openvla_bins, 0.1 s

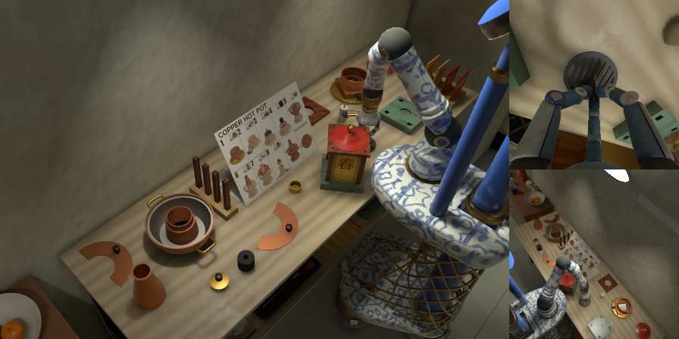R 447 -143 1880, 8 59 80, 57 -69 45, 6, tips 0 -11 146, 9 5 146, -9 5 146. Base. Camera 1339, 0 -68 -73

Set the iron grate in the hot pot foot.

128 123 124 128 128 128 47 128 128 128 128 128 128 128 128 128 128 128 128
